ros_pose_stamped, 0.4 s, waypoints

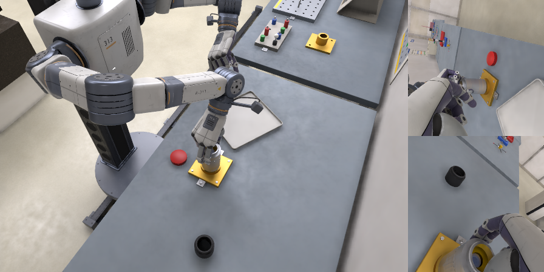R 544 -143 93, 0 0 -100, -4 -100 0, 52, tips 14 13 124, 24 80 125, 6 80 125, -10 43 56, -22 42 51. L 474 106 172, 55 -17 -82, 29 96 0, 44, tips 15 -6 124, 15 -87 125, 6 -44 74, -10 -41 66, -21 -39 60. Base. Camera 758 -588 842, -28 52 -80, 88 47 0
right_pose: {position: {x: 0.5442, y: -0.1429, z: 0.0935}, orientation: {x: 1.000, y: -0.021, z: -0.001, w: 0.002}}
right_gripper: {position: 0.0516}
right_thumb: {thumb_x: 0.0143, thumb_y: 0.0131, thumb_z: 0.1243}
right_index: {index_x: 0.0243, index_y: 0.0796, index_z: 0.1252}
right_middle: {middle_x: 0.0062, middle_y: 0.0799, middle_z: 0.1253}
right_ring: {ring_x: -0.0101, ring_y: 0.0426, ring_z: 0.0559}
right_little: {little_x: -0.0220, little_y: 0.0417, little_z: 0.0507}
left_pose: {position: {x: 0.4736, y: 0.1062, z: 0.1722}, orientation: {x: 0.138, y: 0.944, z: -0.044, w: 0.298}}
left_gripper: {position: 0.0442}
left_thumb: {thumb_x: 0.0151, thumb_y: -0.0063, thumb_z: 0.1242}
left_index: {index_x: 0.0149, index_y: -0.0873, index_z: 0.1255}
left_middle: {middle_x: 0.0063, middle_y: -0.0436, middle_z: 0.0743}
left_ring: {ring_x: -0.0097, ring_y: -0.0405, ring_z: 0.0658}
left_little: {little_x: -0.0210, little_y: -0.0394, little_z: 0.0597}
base: {forward: 0.0000, left: 0.0000, turn_left: 0.000}

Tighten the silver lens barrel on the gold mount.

right_pose: {position: {x: 0.5442, y: -0.1428, z: 0.0935}, orientation: {x: 0.996, y: 0.091, z: 0.000, w: 0.001}}
right_gripper: {position: 0.0682}
right_thumb: {thumb_x: 0.0144, thumb_y: 0.0034, thumb_z: 0.1243}
right_index: {index_x: 0.0244, index_y: 0.0892, index_z: 0.1252}
right_middle: {middle_x: 0.0062, middle_y: 0.0905, middle_z: 0.1254}
right_ring: {ring_x: -0.0101, ring_y: 0.0406, ring_z: 0.0589}
right_little: {little_x: -0.0220, little_y: 0.0407, little_z: 0.0517}
left_pose: {position: {x: 0.4736, y: 0.1061, z: 0.1720}, orientation: {x: 0.138, y: 0.944, z: -0.044, w: 0.298}}
left_gripper: {position: 0.0440}
left_thumb: {thumb_x: 0.0150, thumb_y: -0.0066, thumb_z: 0.1242}
left_index: {index_x: 0.0153, index_y: -0.0883, index_z: 0.1255}
left_middle: {middle_x: 0.0063, middle_y: -0.0437, middle_z: 0.0744}
left_ring: {ring_x: -0.0097, ring_y: -0.0406, ring_z: 0.0654}
left_little: {little_x: -0.0207, little_y: -0.0395, little_z: 0.0598}
base: {forward: 0.0000, left: -0.0001, turn_left: 0.000}
